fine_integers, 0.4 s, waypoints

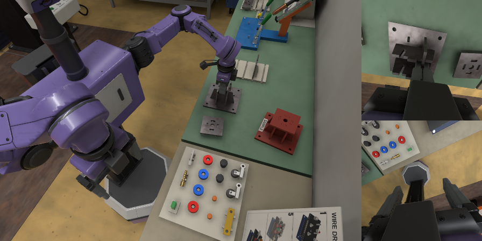R 389 -169 333, 0 0 -100, 0 -100 0, 94. L 380 388 78, 0 0 -100, 23 -97 0, 6. Base. Camera 626 -225 767, -37 45 -81, 83 55 -7
38908,-16901,33250,-31406,-28,-14,9400,37955,38772,7833,-31183,-3622,-35,579,0,0,0

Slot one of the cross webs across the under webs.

38923,-16903,33239,-31404,-31,-12,9400,37966,38774,7719,-31171,-3626,-26,2578,0,-1,0
